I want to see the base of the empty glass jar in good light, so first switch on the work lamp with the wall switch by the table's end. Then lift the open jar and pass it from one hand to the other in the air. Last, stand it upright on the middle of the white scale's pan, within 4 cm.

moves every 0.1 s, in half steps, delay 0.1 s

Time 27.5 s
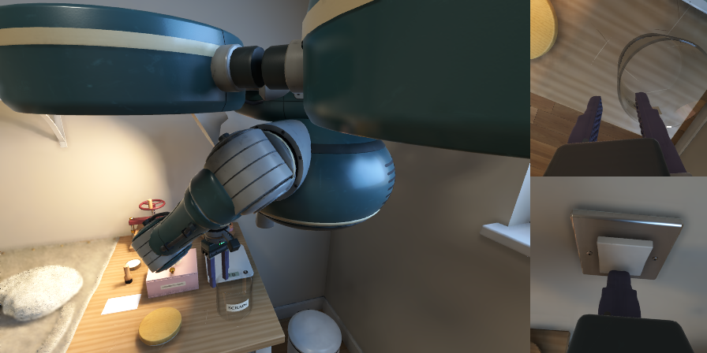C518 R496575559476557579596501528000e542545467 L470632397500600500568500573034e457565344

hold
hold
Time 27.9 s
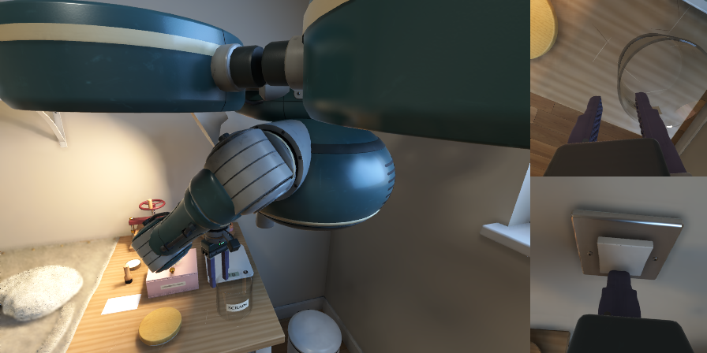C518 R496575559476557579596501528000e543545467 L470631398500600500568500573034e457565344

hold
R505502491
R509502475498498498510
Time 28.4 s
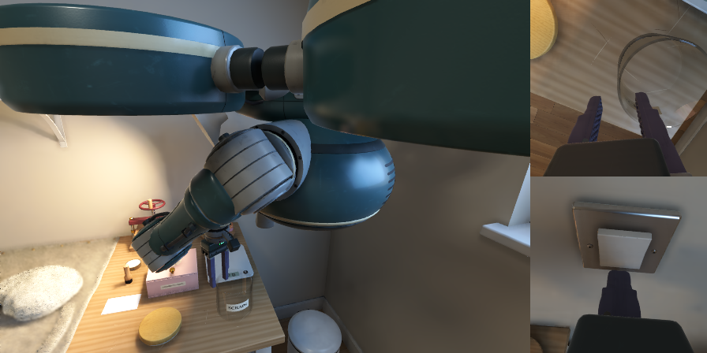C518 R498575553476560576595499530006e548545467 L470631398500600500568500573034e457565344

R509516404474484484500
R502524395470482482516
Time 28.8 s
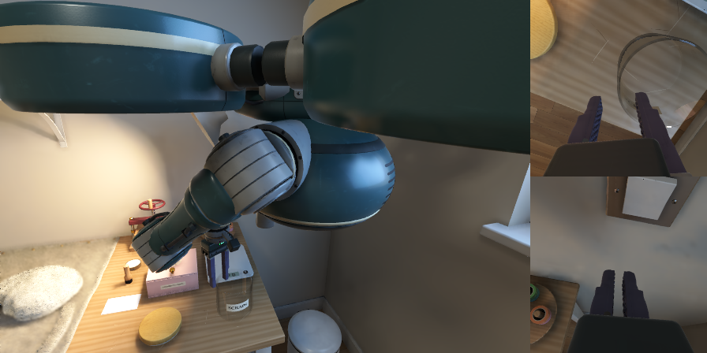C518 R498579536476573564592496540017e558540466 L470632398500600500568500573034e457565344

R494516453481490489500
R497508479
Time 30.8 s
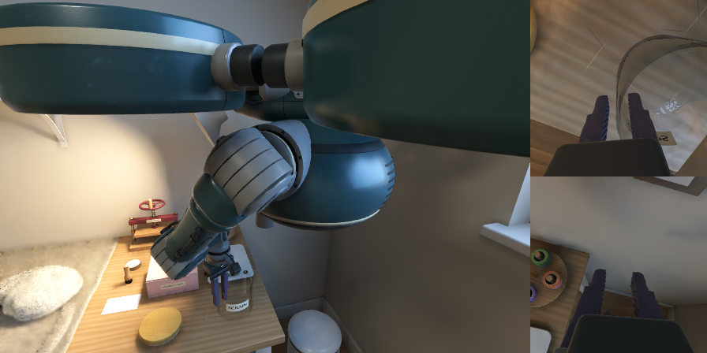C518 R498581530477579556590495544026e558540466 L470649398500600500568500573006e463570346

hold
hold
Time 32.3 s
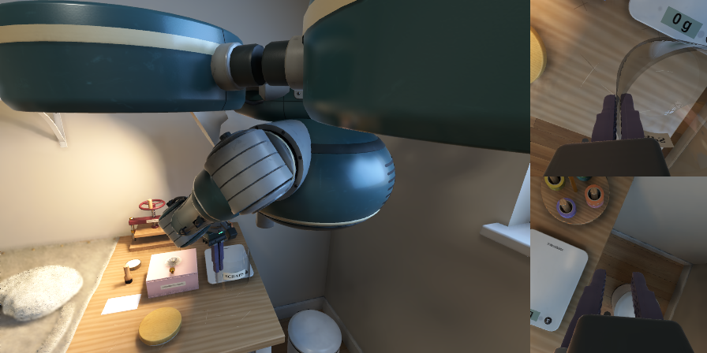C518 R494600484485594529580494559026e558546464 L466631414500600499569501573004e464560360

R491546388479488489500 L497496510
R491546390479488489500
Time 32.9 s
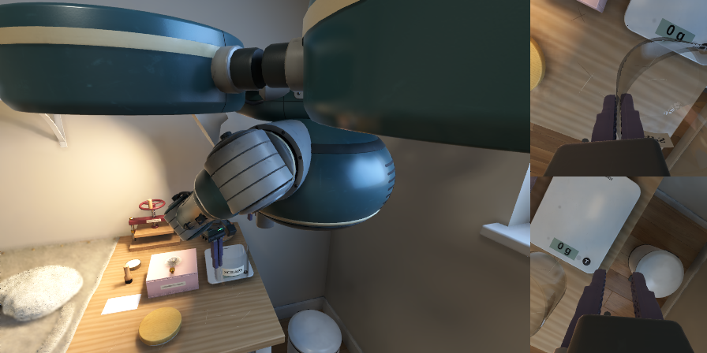C518 R491612455494599512573497568026e547561458 L465631415500600500569500573004e465559360

R471524415485492492500
R471518428487494492500
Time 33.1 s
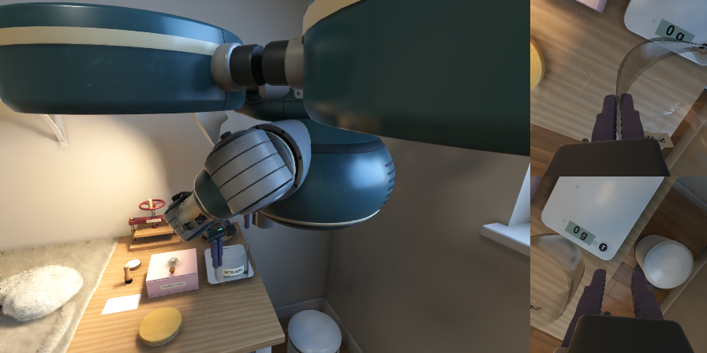C518 R488615446497600506571498571026e542565455 L465631415500600500569500573004e465559360

R479514445491494495500e462514483
R487510462494496497500e475504495
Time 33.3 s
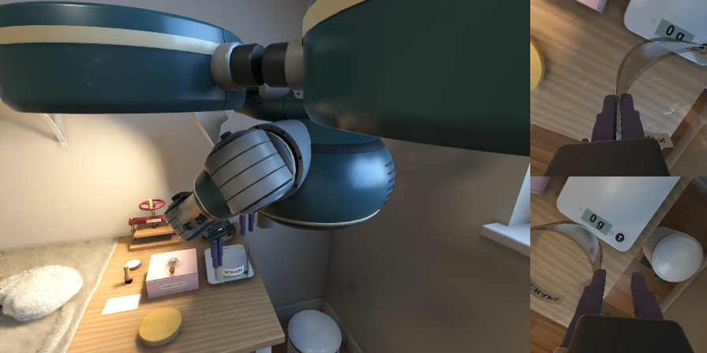C518 R486617439499600502569499572026e538567453 L465631415500600500569500573004e465559360

R494504481
R497502494498500500500
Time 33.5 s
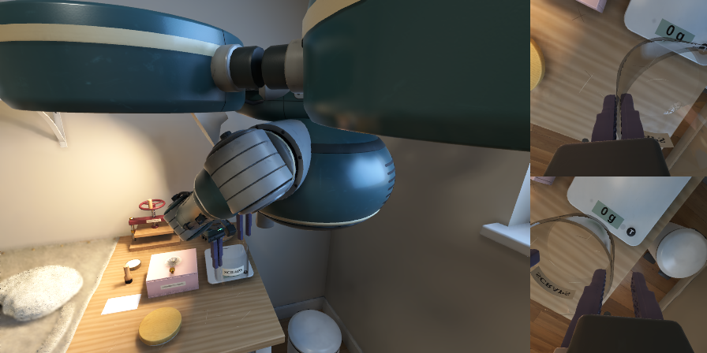C518 R485618435500600501569499573026e536567453 L465631415500600500569500573004e464560360

R498500500
hold
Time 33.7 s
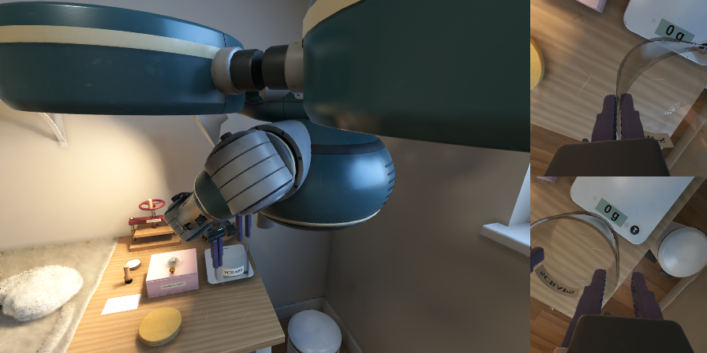C518 R485618435500600500568499573026e536567453 L465631415500600500569500573004e464560360

hold
hold
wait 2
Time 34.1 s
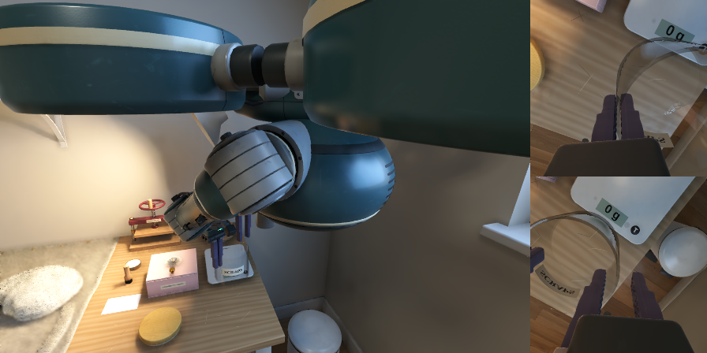C518 R485618435500600500568500573026e536567453 L465631415500600500569500573004e464560360

hold
R500508500
R500518500
R500532500
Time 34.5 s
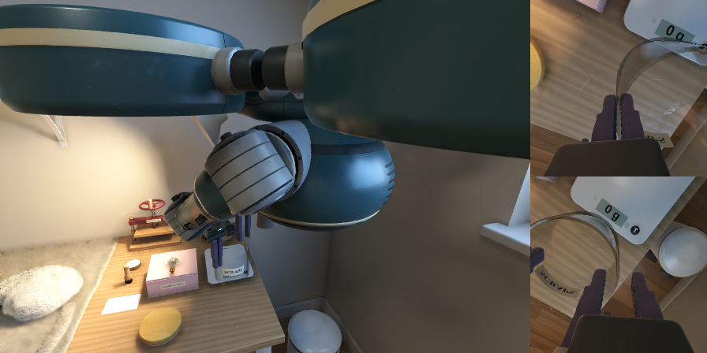C518 R485619435500600500568500573026e536567452 L465631415500600500569500573004e464560360

R498540500
R498546500
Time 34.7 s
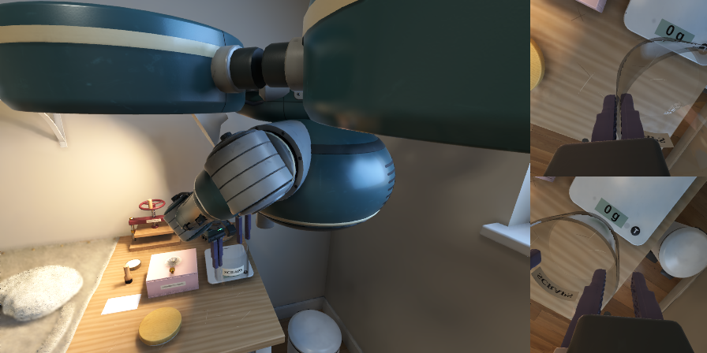C518 R485622435500600500568500573026e537568452 L465631415500600500569500573004e464560360

R500544500500500502474 L500498502
R500536500
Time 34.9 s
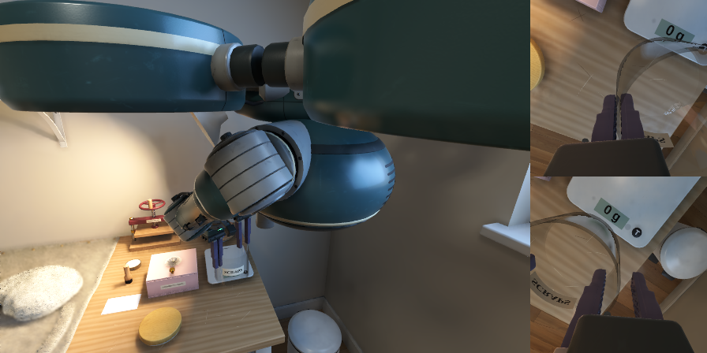C518 R484627435500600500568500573026e538569451 L465631415500600500569500573004e464560360

R500524500
R498512500
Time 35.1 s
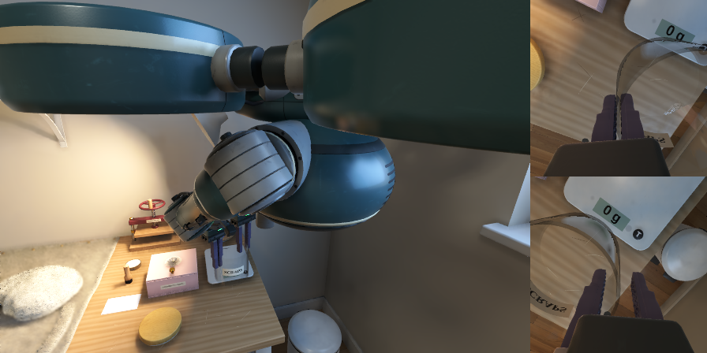C518 R484630435500600500569500573022e538570450 L465631415500600500569500573004e464560360

hold
hold
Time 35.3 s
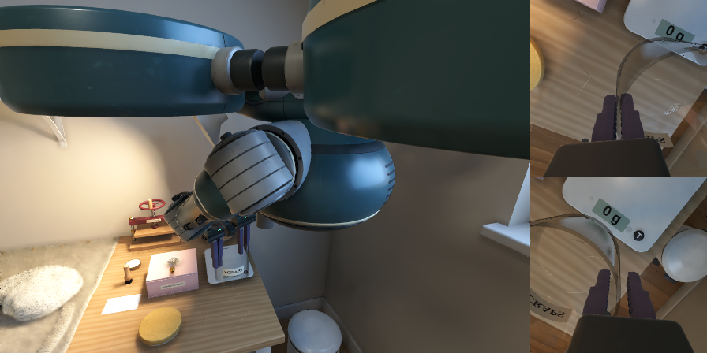C518 R484631435500600500568500573008e538570450 L465631415500600500569500573004e465560360

L500496502
hold
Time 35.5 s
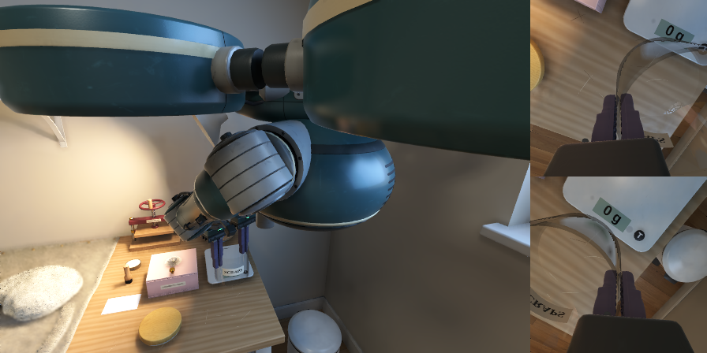C518 R484631435500600500568500573004e538570450 L465631415500600500569500572004e465559361

hold
hold
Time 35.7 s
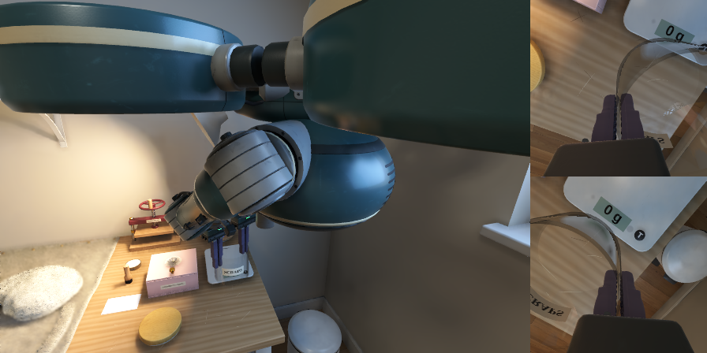C518 R485631435499600500567500574004e538570450 L465631415500600500569500572004e465559361

L502500500500498498514
hold
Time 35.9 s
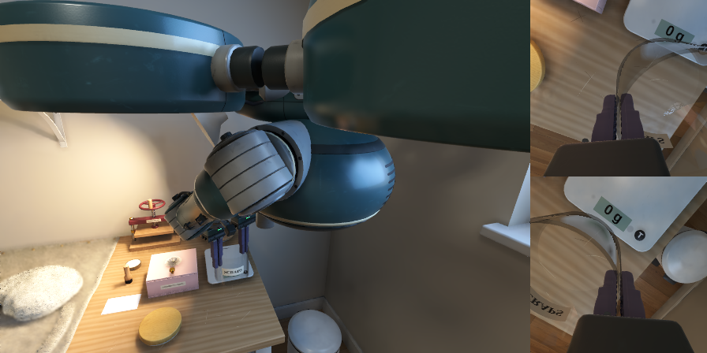C518 R485631435500600500567500574004e538570450 L465631415500600500569501572004e465559361

hold
hold
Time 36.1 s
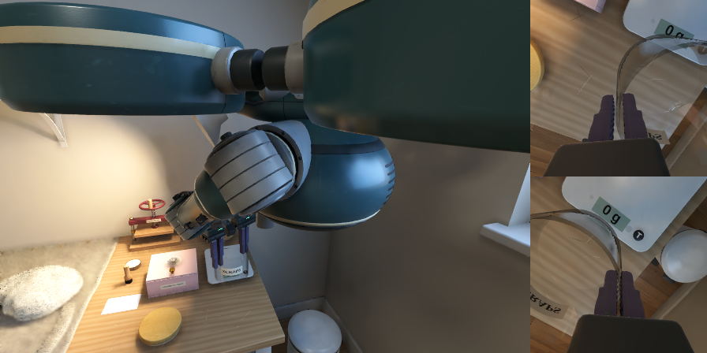C518 R485631435500600501568499573003e538570450 L465631415500600500569500572018e465559361

hold
hold
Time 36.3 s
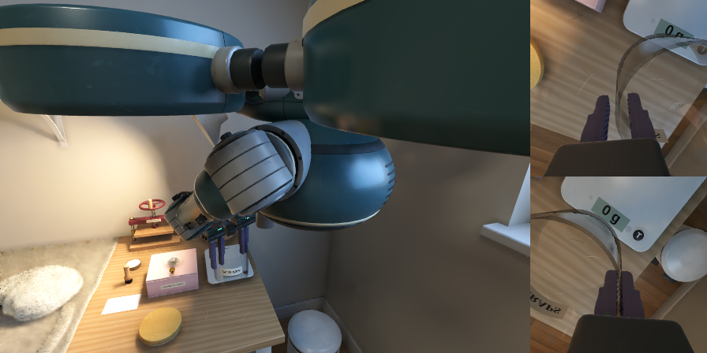C518 R485631435500600501568499573003e538570450 L465631415500600500569500573018e465559361

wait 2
R498500502 L500490500500500500508
R498502502 L498476500500500500520
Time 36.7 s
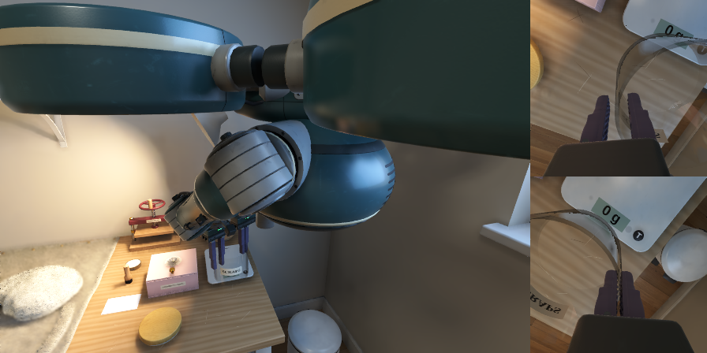C518 R484631435500600501568499573003e538570450 L466630415501600500569500573018e464559361

R497506504 L497458494e475486491
R497510506498504500500 L494448483500500500529
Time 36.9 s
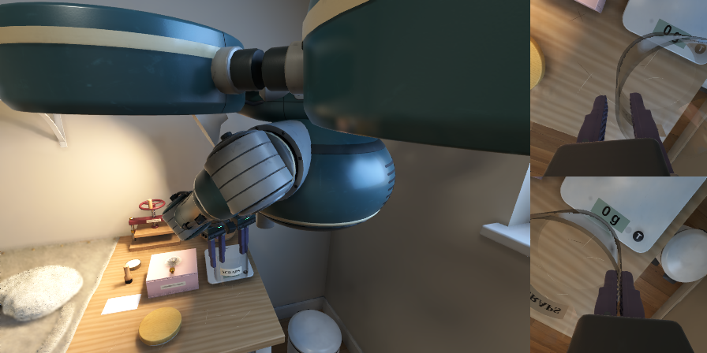C518 R484632436500600501569499573003e538570450 L465625414500600500569500573036e462558360

R495512520498510500500 L489448464
R493512533500516502500 L483454443500500500524
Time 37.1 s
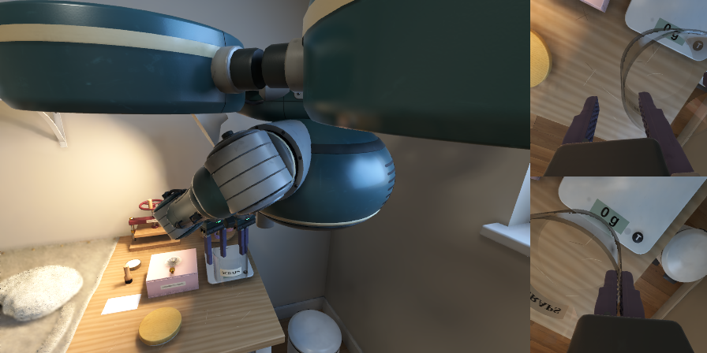C518 R484634437501600500570499571003e537570449 L465621412500600500569500573050e458557356

R489510553500522502500 L476466420
R487510565500528502500 L472478405
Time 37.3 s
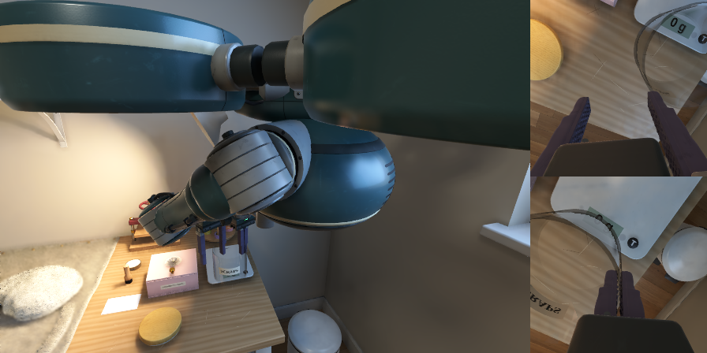C518 R483635443501600500577499564003e538570450 L462617403500600501569499573065e454558350

R482510574498532502500 L473488403
R483510578500534502500 L475492416
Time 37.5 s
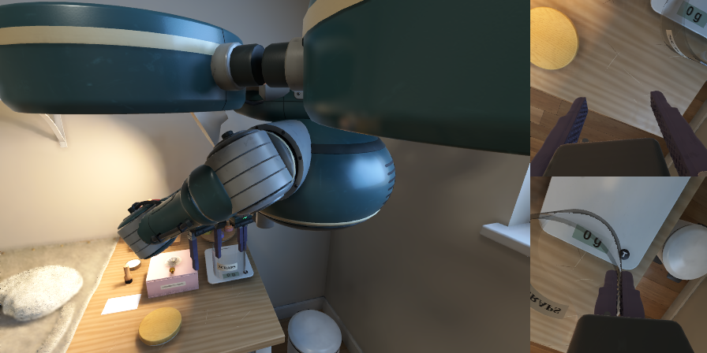C518 R482636448501600500582500558003e536569450 L460616395500600501569499573065e450559340

R483508578500534502500 L484496437
R483508578500534502500 L489498460
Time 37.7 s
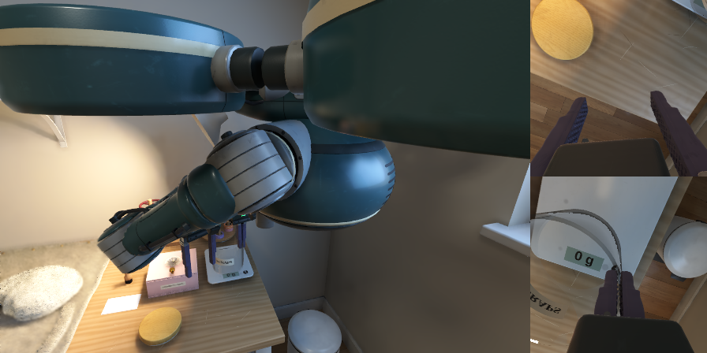C518 R480638456501600499588500548003e534568451 L458615389500600501569499573065e448559334

R482510572500530502500 L494498481
R484514560500526502500
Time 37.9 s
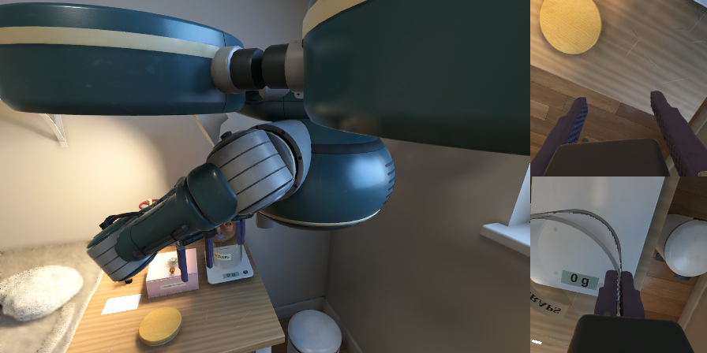C518 R479639463501600499592500538003e531567451 L457615386500600501569499573065e447559332

R490518543502518502500 L500500498
R494520527502512502500
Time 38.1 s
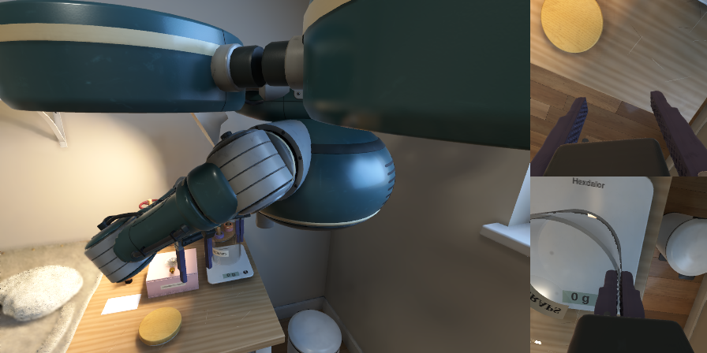C518 R478641468501600499595499530003e528567451 L457615386500600500569500573065e447559331

R496520514
R495516505
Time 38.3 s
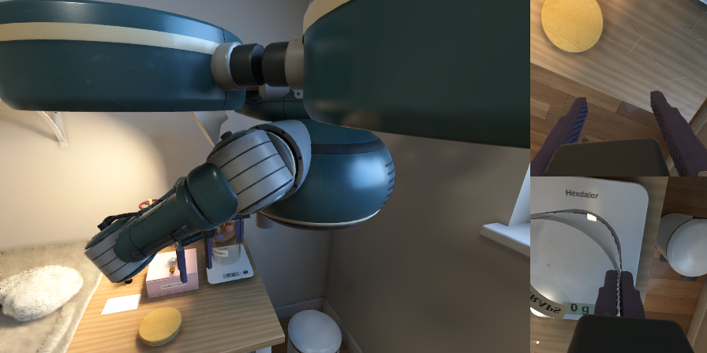C518 R478643469501600500596500529003e527567450 L458615386500600500569500573065e447559331

R498510502500500502500
R498506502
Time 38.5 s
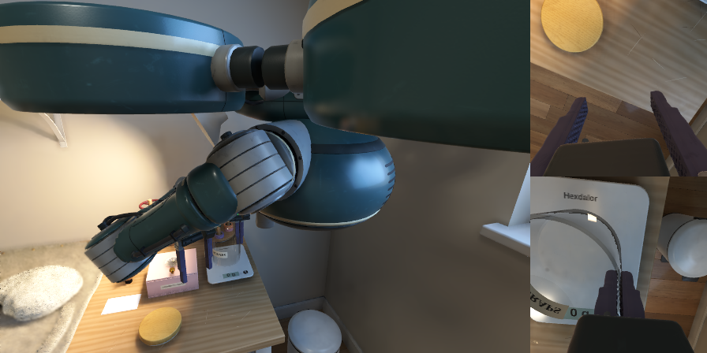C518 R477644469500600500596500529003e526567450 L457615386500600500569500573065e447559331

hold
hold
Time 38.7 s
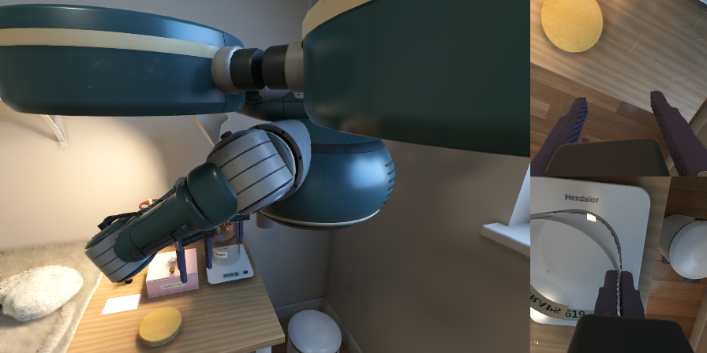C518 R477644469500600500596500529003e526567450 L457615386500600500569500573065e447559331

hold
R500500500500500500500
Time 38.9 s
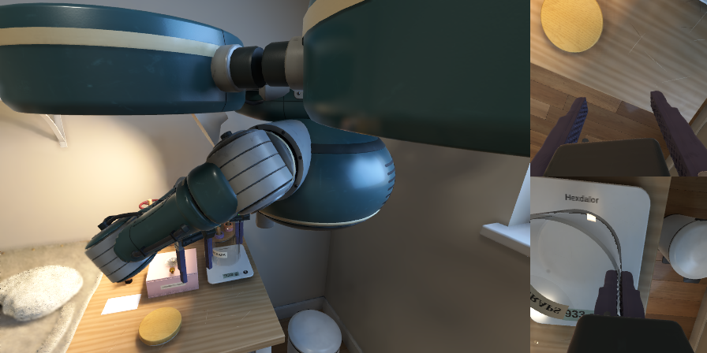C518 R477644469500600500596500529003e526567450 L457615386500600500569500573065e447559331

hold
hold
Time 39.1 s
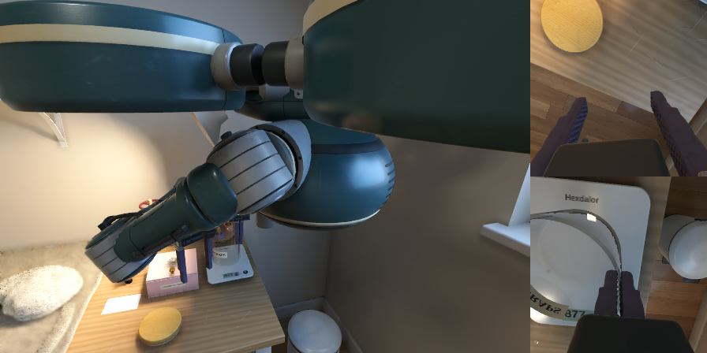C518 R477644469500600500596500529003e526567450 L457615386500600500569500573065e447559331

hold
R500500500500500500515
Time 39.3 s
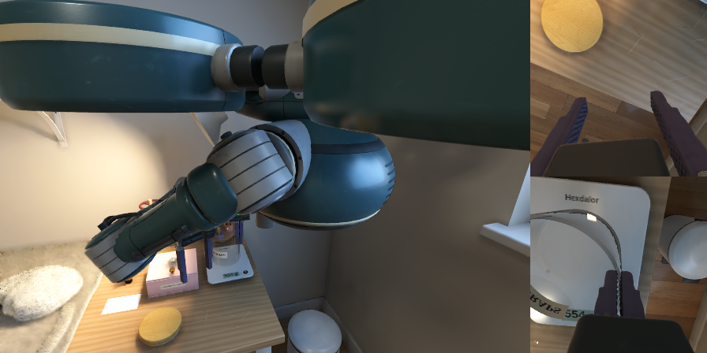C518 R477644469500600500596500529003e526567450 L457615386500600500569500573065e447559331

hold
hold
